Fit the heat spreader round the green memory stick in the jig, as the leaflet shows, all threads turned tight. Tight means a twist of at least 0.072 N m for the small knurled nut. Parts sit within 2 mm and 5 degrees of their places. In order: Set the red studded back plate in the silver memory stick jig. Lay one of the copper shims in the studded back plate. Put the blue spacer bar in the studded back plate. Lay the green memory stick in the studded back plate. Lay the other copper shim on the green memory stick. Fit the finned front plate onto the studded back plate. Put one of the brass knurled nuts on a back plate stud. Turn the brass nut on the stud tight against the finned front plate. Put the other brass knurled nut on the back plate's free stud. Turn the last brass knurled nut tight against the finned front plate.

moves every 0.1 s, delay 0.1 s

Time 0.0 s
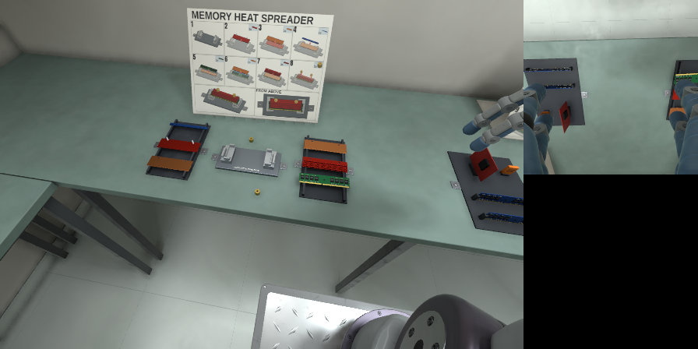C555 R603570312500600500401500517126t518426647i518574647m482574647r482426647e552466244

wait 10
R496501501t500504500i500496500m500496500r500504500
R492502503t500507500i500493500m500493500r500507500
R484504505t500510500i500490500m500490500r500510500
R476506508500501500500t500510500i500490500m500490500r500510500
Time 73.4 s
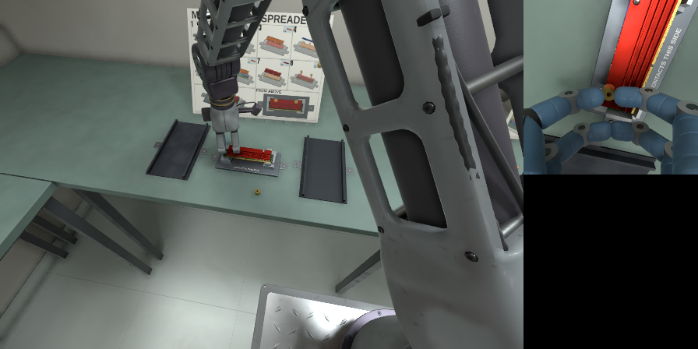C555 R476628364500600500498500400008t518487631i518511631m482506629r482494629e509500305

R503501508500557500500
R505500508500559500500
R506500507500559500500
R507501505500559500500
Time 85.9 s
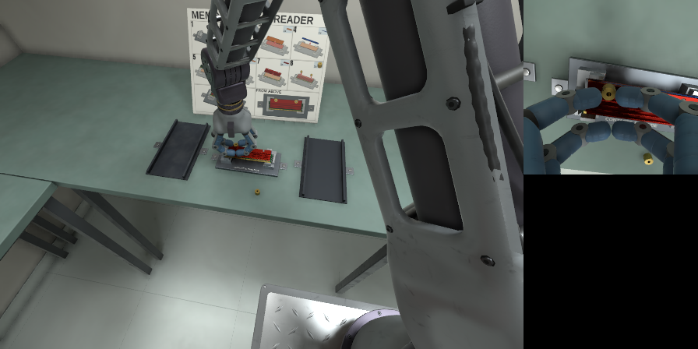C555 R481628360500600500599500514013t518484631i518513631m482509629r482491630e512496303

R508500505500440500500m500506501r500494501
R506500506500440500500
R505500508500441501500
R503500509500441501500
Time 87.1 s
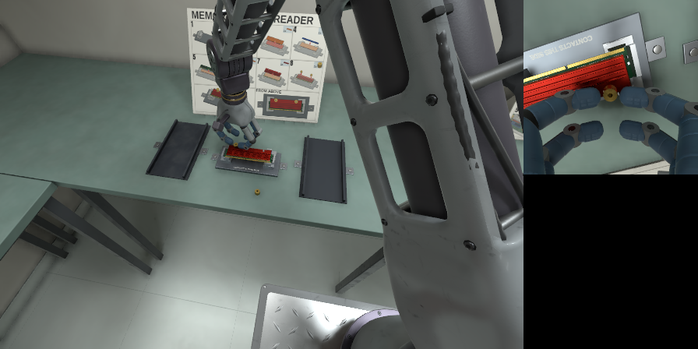C555 R481628369500600500405500532017t518484631i518516631m482516630r482485630e512500308

R491500499500440500500
R491500497500440500500
R492500495500441500500
R494500494500441501500
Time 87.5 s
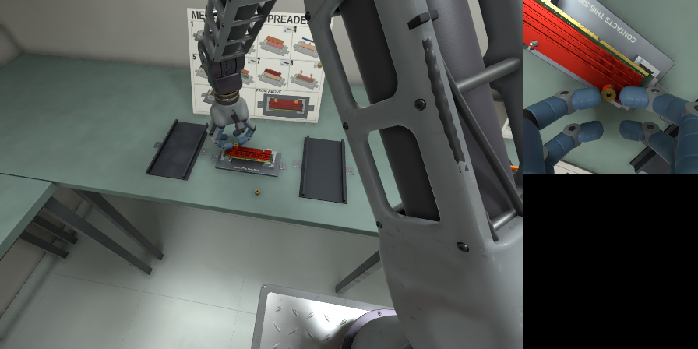C555 R477628368500600500423500437017t518484631i518516631m482516630r482485630e510501307

R495500493500441501500
R497500492500441500500
R498500491500442500500
R500500492500451500500
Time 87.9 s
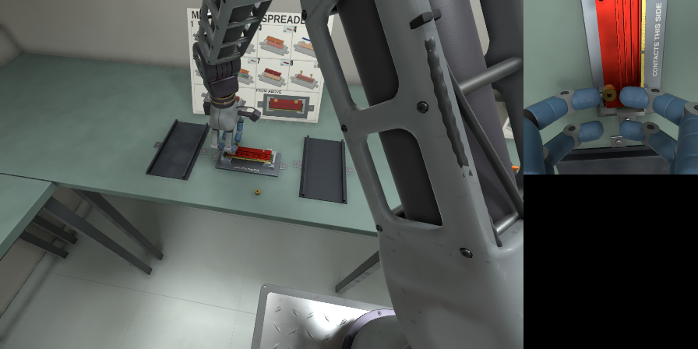C555 R476628365500600500489500401017t518484631i518516631m482516630r482485630e509500306

R501500494500463500500
R501500497500479500500
hold
R500499500500499500500
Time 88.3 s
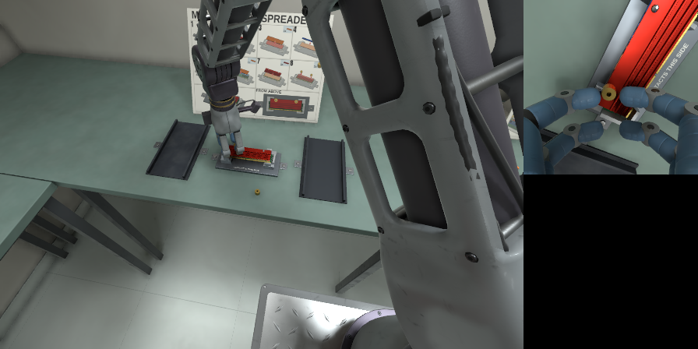C555 R476628363500600500535500406017t518484631i518516631m482516630r482485630e509499305

hold
Rt500503500i500498500m500499500r500502500
Rt500506500i500494500m500495500r500505500
hold
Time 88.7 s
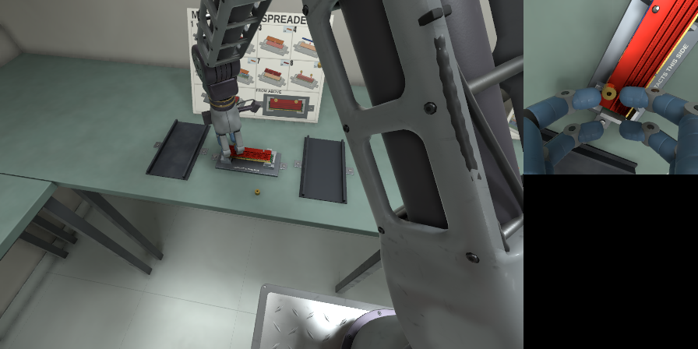C555 R476628363500600500535500406015t518485631i518516631m482515630r482485630e509499305

Rt500504500i500494500m500495500r500505500
Rt500498499i500494499m500495500r500505500
Ri500499499m500495500r500505500
Rm500495500r500505500
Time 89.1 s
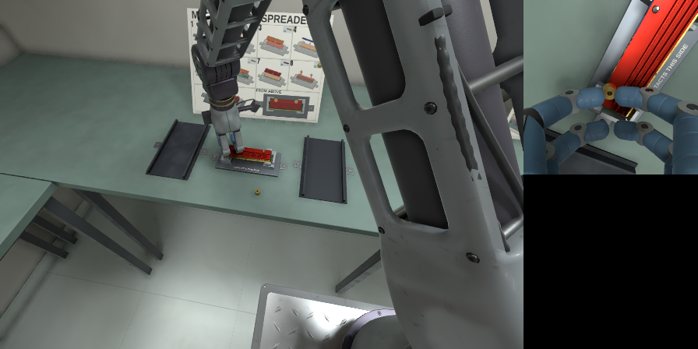C555 R476628363500600500535500406008t518487631i518511632m482509630r482491631e509499305

Rt500501500i500498499m500498500r500502500
Rt500503499i500495498m500498498r500502498
Rt500506498i500491496m500495496r500505496
Rt500507497i500489495m500493495r500507495
hold
Ri500489494
Rt500506496
R500501500
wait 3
R500501500500501500500
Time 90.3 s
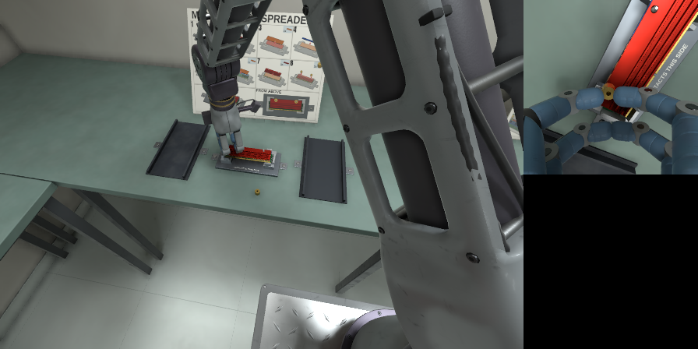C555 R476628363500600500535500406008t518487631i518510632m482506629r482494629e509499305

R500501501500508500500
R499501503500518500500
R499501505500532500500
R500501507500544500500
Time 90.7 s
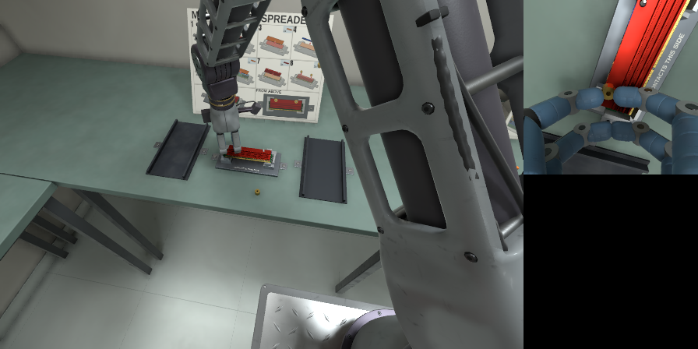C555 R476628364500600500508500400008t518487631i518510631m482506629r482494629e509499305

R502501508500552500500
R503501509500557500500
R505501508500559500500
R506501507500559500500
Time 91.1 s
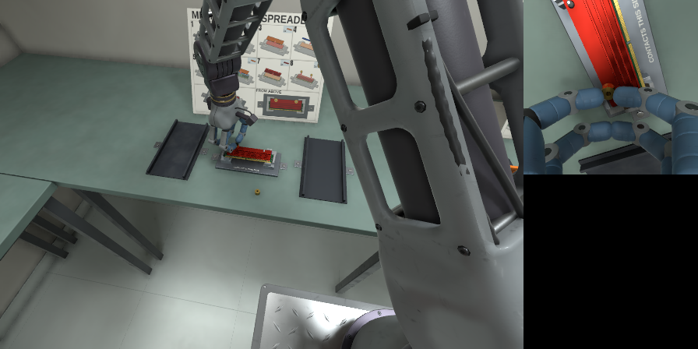C555 R477628367500600500440500420008t518487631i518510631m482506629r482494629e509501307

R508501505500559500500
R509501503500560500500
R509501501500560500500
R509501499500559500500
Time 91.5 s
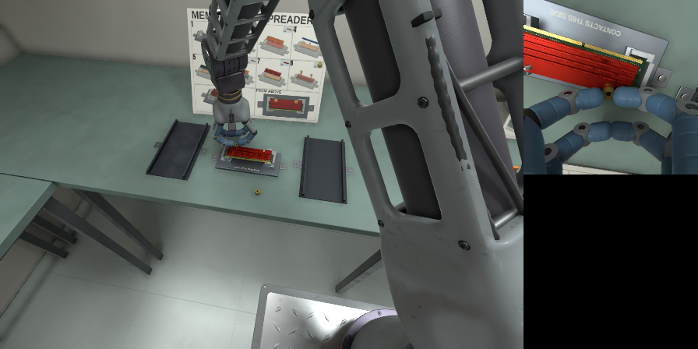C555 R480628369500600500400500508008t518486631i518510631m482506629r482494629e512501308

R509501497500559500500
R508501495500559499500
R507500493500559499500
R505500492500559500500
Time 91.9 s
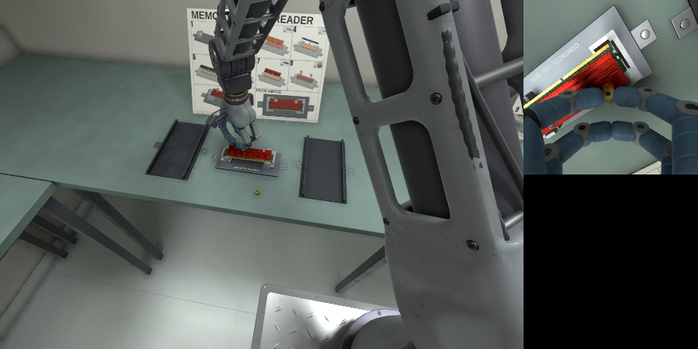C555 R484628368500600500434500575008t518486631i518510631m482506629r482494629e513499307

R503501491500559500500
R501500490500559500500
R499500490500560500500
R497500491500560500500
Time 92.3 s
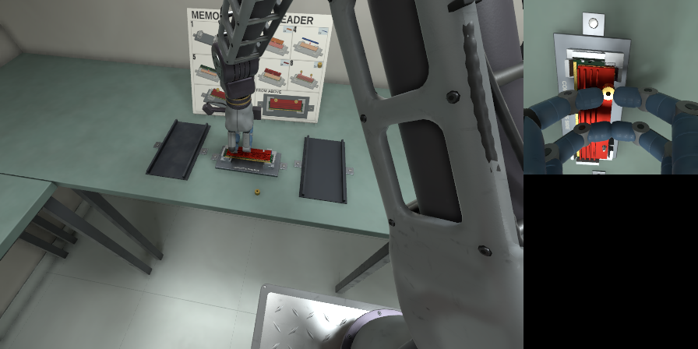C555 R485628363499600500529500596008t518486631i518510631m482506629r482494629e514497305

R495500492499559499500
R493500493499559500500
R492500495500559500500
R491500497500559500500
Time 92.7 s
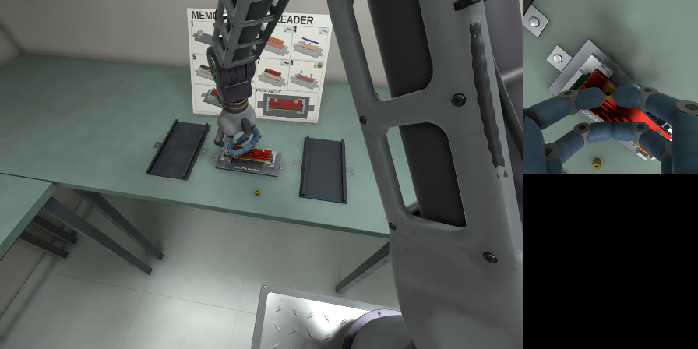C555 R483628360499600500588501548008t518486631i518510631m482506629r482494629e513496304

R490500499500559500500
R490500501500558500500
R491500502500554499500
R493500503500548500500
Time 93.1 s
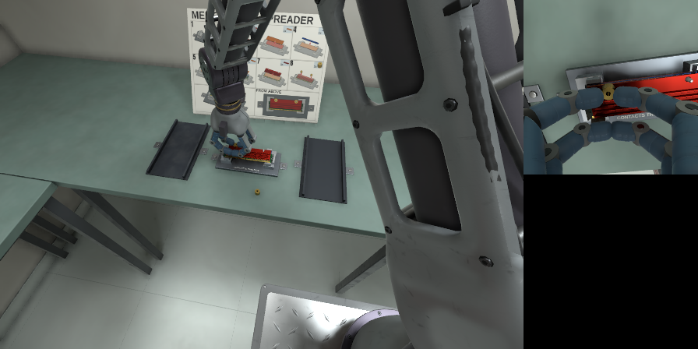C555 R478628360500600500589500455008t518486631i518510631m482506629r482494629e510497303

R495500503500536500500
R497500503500524500500
R498500502500513500500
hold
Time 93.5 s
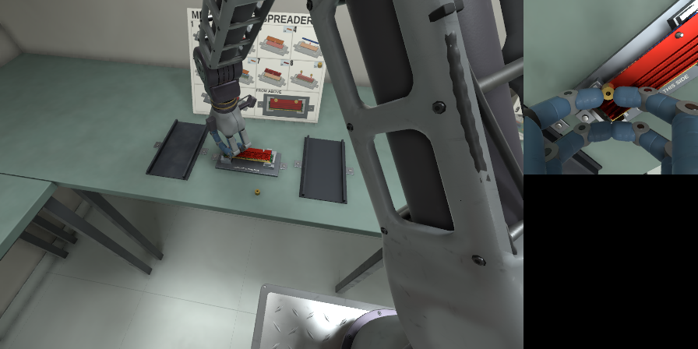C555 R477628361500600500564500424008t518486631i518510631m482506629r482494629e510498304

hold
R500500500500497500500t500505497i500492495m500495497r500505497
R501500499500492500500t500502499i500497499m500498499r500502499
R502500498500481500500t500499500i500501500m500501500r500499500
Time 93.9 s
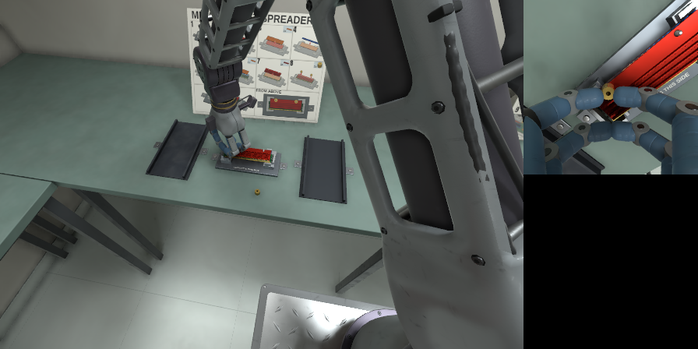C555 R477628361500600500566500425008t518486631i518510631m482506629r482494629e510498304

R504500497500469500500
R506500497500456500500t500498500m500501500r500499500
R508500498500446500500i500502500m500502500r500498500
R509500499500442500500t500496500i500505500m500507501r500492501
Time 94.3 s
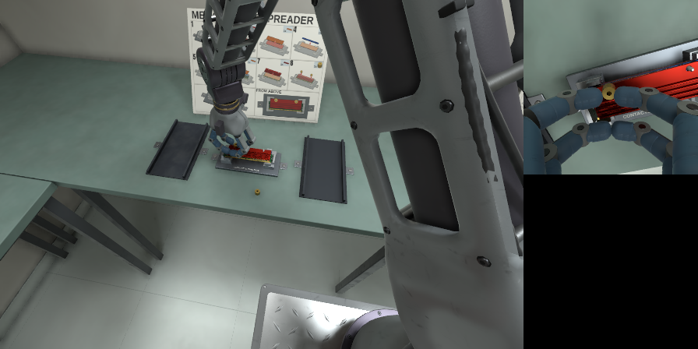C555 R479628360500600500595500470010t518485631i518511632m482508630r482493630e511497303

R509500501500441500500t500498500m500508501
R509500503500440500500t500499500i500504499r500493501
R508500505500440500500t500501499
R506500506500441500500t500501500
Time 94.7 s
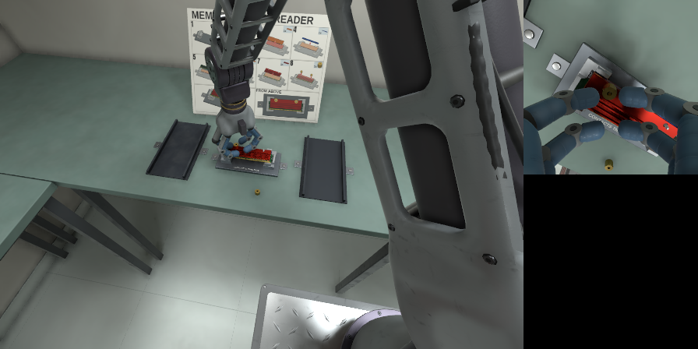C555 R483628361500600500583500555017t518483631i518516631m482515631r482485631e513496304

R505500507500441500500t500501500
R503500509500440500500
R501500509500440500500
R499501509500441500500
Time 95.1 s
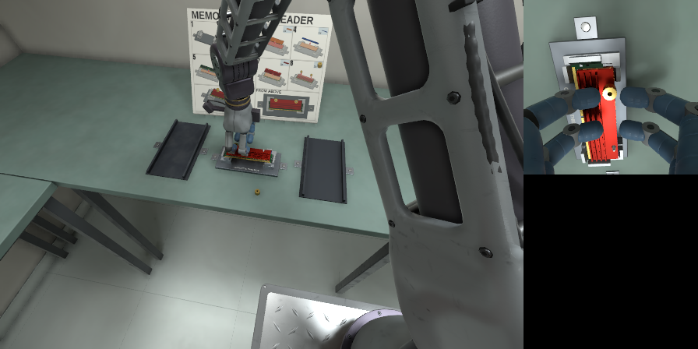C555 R485628364500600500509500600017t518484631i518516631m482516631r482484631e514497305

R497500509500441500500
R495500508500441500500
R494500506500441500500
R493500504500441500500
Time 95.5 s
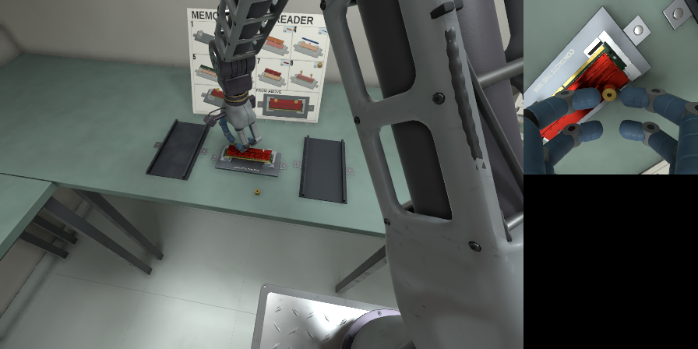C555 R483628368500600500428500570017t518484631i518516631m482516631r482484631e513499307

R492500503500440500500
R491500502500440500500
R491501499500441500500
R491500496500441500500
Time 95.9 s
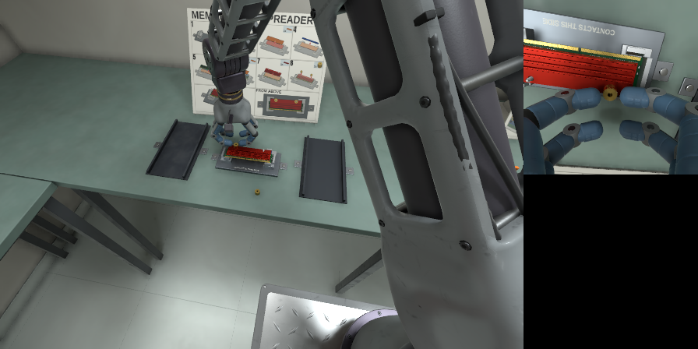C555 R480628369500600500401500487017t518484631i518516631m482516631r482484631e511501308

R492500495500441500500
R493500494500441500500
R495500493500440501500
R497500492500440501500
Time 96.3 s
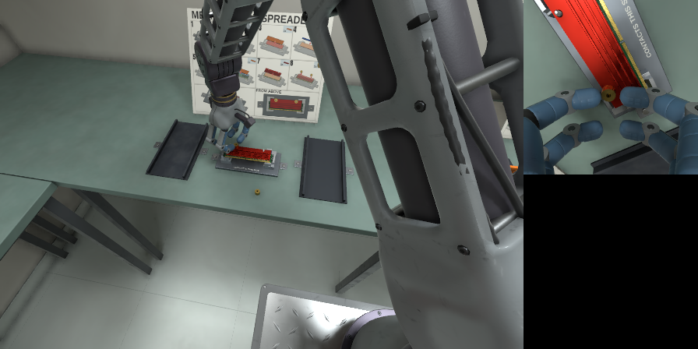C555 R476628367500600500447500415017t518484631i518516631m482516631r482484631e510501307

R499500491500443500500
R500500492500451500500
R501500494500462500500
R501500497500479500500
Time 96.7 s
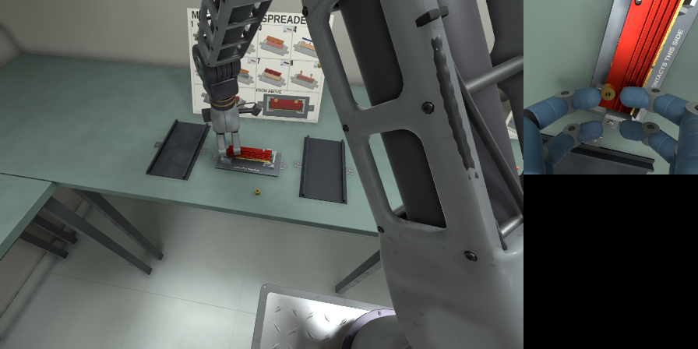C555 R476628363500600500529500404017t518484631i518516631m482516631r482484631e509499305

hold
hold
R500500501t500502500i500498500m500498500r500502500
R500500501500500500500t500505500i500495500m500495500r500505500
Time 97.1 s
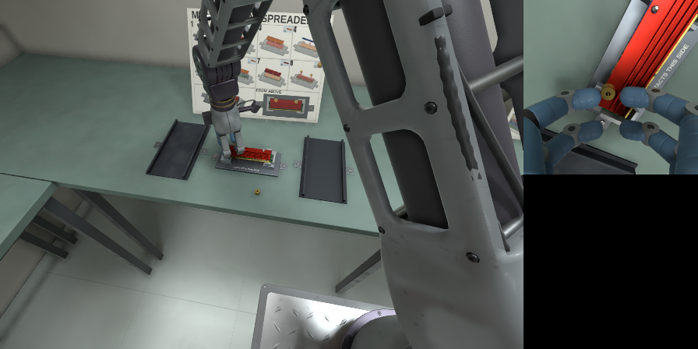C555 R476628363500600500535500406017t518484631i518516631m482516631r482484631e509499305

Rt500505500r500505500
Rt500504500i500495500m500495500r500505500
Rt500498500i500495500m500495500r500505500
Ri500499500m500495500r500505500
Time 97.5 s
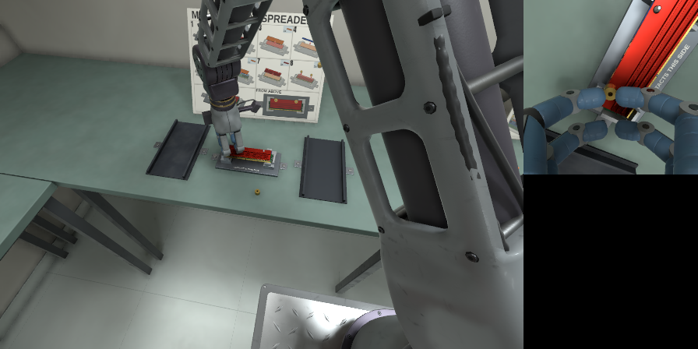C555 R476628363500600500535500406008t518488631i518512631m482510631r482490631e509499305

Rm500495500r500505500
R500501501500502500500t500501499i500498499m500499499r500501499
R500500502500509500500t500505498i500494497m500497497r500504497
R499500503500518500500t500507497i500491495m500494495r500507495
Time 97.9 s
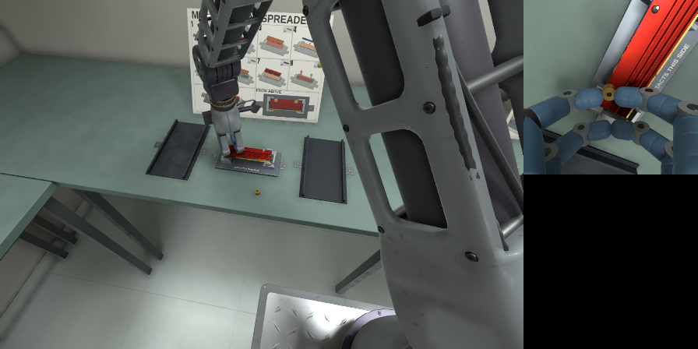C555 R476628363500600500532500405009t518487631i518511631m482507631r482493631e509499305

R499500505500531500500i500490494m500493495r500508495
R500500507500543500500
R501500508500551500500t500506497m500493497
R502500508500554500500
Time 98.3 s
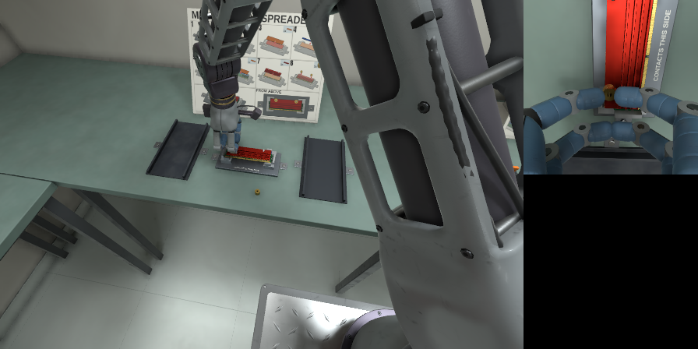C555 R476628365500600500480500402008t518488631i518511631m482506629r482494629e509500306

R504500507500556500500
R505500507500556500500
R507500505499556500500
R508500504499556500500
